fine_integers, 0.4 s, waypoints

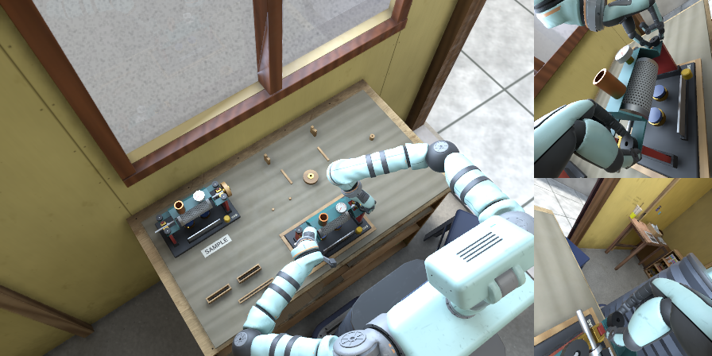R 384 -128 150, 1 -1 -100, -93 -36 0, 8, tips 12 24 104, 13 53 105, 6 37 57. L 386 87 150, 0 1 -100, -77 63 1, 9, tips 14 -23 104, 13 -53 105, 5 -37 59. Base. Camera 50 435 1609, 37 -22 -90, -56 -83 -3
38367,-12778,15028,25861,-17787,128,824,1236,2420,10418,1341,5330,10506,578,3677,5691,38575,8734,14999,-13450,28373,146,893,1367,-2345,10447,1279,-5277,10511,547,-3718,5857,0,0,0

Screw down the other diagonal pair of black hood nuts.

38398,-12801,15063,15296,-27484,24,0,1418,3075,10217,1306,4766,10296,577,3677,5454,38576,8743,15047,453,31425,91,0,1305,-3466,10125,1478,-3960,10135,547,-3718,5557,-2,-1,0
